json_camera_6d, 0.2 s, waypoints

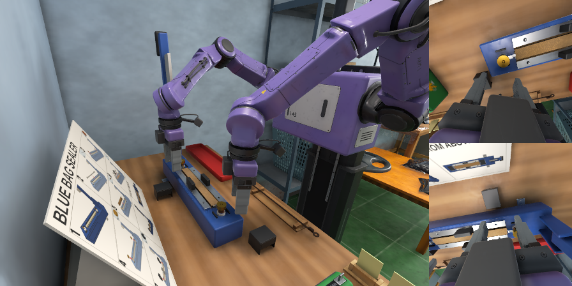R -136 64 704, -2 93 38, -49 -34 80, 60. L 61 142 539, -4 93 37, -4 -38 93, 60. Base. Camera 1231, 3 -93 -37
{"right": {"position": [-0.136, 0.064, 0.704], "rotation": [-0.872, 0.167, -0.460, -0.489, -0.339, 0.804], "gripper": 0.060}, "left": {"position": [0.061, 0.142, 0.539], "rotation": [-0.999, -0.019, -0.050, -0.039, -0.376, 0.926], "gripper": 0.060}, "base": [0.000, 0.000, 0.000]}

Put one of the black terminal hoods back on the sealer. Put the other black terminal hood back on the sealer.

{"right": {"position": [-0.163, 0.099, 0.685], "rotation": [-0.871, 0.158, -0.465, -0.490, -0.337, 0.804], "gripper": 0.060}, "left": {"position": [0.107, 0.178, 0.514], "rotation": [-0.912, 0.127, -0.390, -0.409, -0.349, 0.843], "gripper": 0.060}, "base": [0.000, 0.000, 0.000]}
